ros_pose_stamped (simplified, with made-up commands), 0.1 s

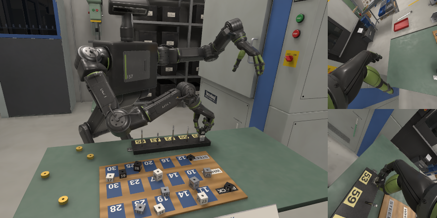R 428 114 76, 0 0 -100, 47 88 -1, 19, tips 15 30 124, 23 64 125, 6 64 125, -10 43 56, -22 42 51. L 501 330 336, 0 0 -100, -100 0 0, 96, tips 15 12 123, 21 -106 124, 4 -106 125, -13 -107 122, -28 -104 102. Base. Camera 880 -625 480, -65 68 -34, 72 69 3
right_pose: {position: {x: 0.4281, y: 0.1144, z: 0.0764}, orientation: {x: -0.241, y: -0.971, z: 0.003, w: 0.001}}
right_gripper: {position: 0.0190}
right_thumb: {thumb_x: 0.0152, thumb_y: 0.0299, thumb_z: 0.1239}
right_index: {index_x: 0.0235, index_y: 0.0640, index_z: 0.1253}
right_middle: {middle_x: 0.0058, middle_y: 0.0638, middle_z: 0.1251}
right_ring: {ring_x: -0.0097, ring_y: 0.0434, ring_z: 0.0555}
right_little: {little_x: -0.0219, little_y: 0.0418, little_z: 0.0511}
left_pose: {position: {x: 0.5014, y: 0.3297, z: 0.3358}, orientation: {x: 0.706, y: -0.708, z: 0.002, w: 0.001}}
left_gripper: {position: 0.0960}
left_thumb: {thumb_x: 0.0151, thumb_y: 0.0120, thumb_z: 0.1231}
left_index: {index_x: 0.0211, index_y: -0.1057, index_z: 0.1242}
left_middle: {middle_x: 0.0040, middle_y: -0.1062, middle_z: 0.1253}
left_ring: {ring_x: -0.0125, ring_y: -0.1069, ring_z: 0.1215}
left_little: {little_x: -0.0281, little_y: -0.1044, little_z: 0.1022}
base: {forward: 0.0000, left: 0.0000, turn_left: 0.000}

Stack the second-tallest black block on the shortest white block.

right_pose: {position: {x: 0.4287, y: 0.1143, z: 0.0738}, orientation: {x: -0.241, y: -0.971, z: 0.002, w: 0.001}}
right_gripper: {position: 0.0053}
right_thumb: {thumb_x: 0.0152, thumb_y: 0.0314, thumb_z: 0.1234}
right_index: {index_x: 0.0235, index_y: 0.0635, index_z: 0.1248}
right_middle: {middle_x: 0.0058, middle_y: 0.0633, middle_z: 0.1246}
right_ring: {ring_x: -0.0099, ring_y: 0.0428, ring_z: 0.0556}
right_little: {little_x: -0.0214, little_y: 0.0415, little_z: 0.0511}
left_pose: {position: {x: 0.5012, y: 0.3299, z: 0.3358}, orientation: {x: 0.706, y: -0.708, z: 0.002, w: 0.002}}
base: {forward: 0.0001, left: 0.0001, turn_left: 0.000}
